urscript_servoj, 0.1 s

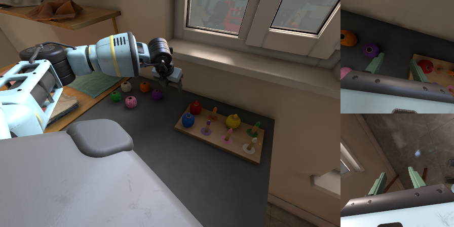R joints 88 84 -121 132 -2 -47 5, 312 -376 655, 48 0 -87, -87 1 -48, 60. L joints 106 69 -79 99 -115 71 51, 581 452 864, 41 12 -90, 31 -95 1, 71. Torso joints 362. Base. Head 46 46. Camera 186 58 1264, 49 50 -72, 72 -70 0
servoj([1.5386, 1.4697, -2.1073, 2.3008, -0.0418, -0.8144, 0.0917]) # right
rq_move(115) # right
servoj([1.8484, 1.2081, -1.3753, 1.7363, -2.0000, 1.2476, 0.8933]) # left
rq_move(92) # left
set_torso([0.362])
set_base([0.000, 0.000, 0.0000])
set_head([0.7994, 0.7984])

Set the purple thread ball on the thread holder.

servoj([1.5396, 1.4705, -2.1067, 2.3021, -0.0402, -0.8152, 0.0902]) # right
servoj([1.8447, 1.2592, -1.3816, 1.7213, -1.9970, 1.2364, 0.9136]) # left
